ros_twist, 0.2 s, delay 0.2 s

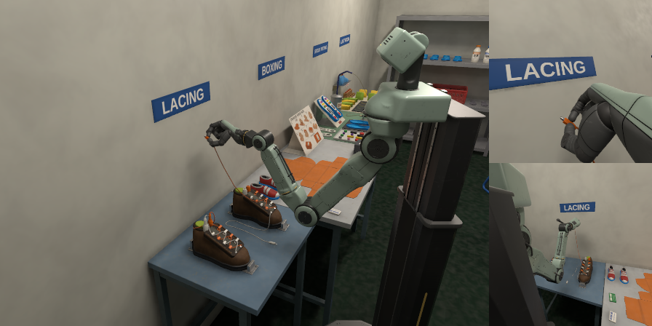R 699 -317 462, 88 -5 -48, 21 -85 49, 0, tips 24 43 129, 25 67 131, 8 54 76, -14 52 67. Base. Camera 508 1066 1002, 2 -90 -43, -100 -2 -1

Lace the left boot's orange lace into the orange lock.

twist: {linear: {x: -0.187, y: -0.137, z: 0.068}, angular: {x: 0.10, y: -0.09, z: -0.26}}
gripper: {position: 0.000}
thumb: {thumb_x: 0.000, thumb_y: 0.000, thumb_z: 0.000}
index: {index_x: 0.000, index_y: 0.000, index_z: 0.000}
middle: {middle_x: 0.000, middle_y: 0.000, middle_z: 0.000}
ring: {ring_x: 0.000, ring_y: 0.000, ring_z: 0.000}
cmd_vel: {linear: {x: 0.000, y: 0.000}, angular: {z: 0.00}}
